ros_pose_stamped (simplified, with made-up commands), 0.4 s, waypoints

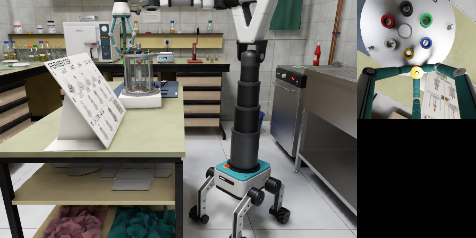R 618 -253 1084, 0 0 -100, 59 80 0, 21, tips 0 -17 198, 16 9 199, -14 8 199. Base. Camera 1223 870 1157, -61 -74 -30, -77 64 0
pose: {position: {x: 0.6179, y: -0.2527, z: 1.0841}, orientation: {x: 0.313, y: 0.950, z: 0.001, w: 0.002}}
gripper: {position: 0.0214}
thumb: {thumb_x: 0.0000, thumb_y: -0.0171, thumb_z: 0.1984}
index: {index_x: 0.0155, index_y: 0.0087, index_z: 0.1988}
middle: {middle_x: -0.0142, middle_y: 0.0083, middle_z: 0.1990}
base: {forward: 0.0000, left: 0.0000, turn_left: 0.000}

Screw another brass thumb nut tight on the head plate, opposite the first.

pose: {position: {x: 0.6182, y: -0.2529, z: 1.0847}, orientation: {x: 0.381, y: 0.924, z: 0.001, w: 0.001}}
gripper: {position: 0.0000}
thumb: {thumb_x: 0.0000, thumb_y: -0.0017, thumb_z: 0.1934}
index: {index_x: -0.0055, index_y: -0.0034, index_z: 0.1902}
middle: {middle_x: 0.0071, middle_y: -0.0050, middle_z: 0.1901}
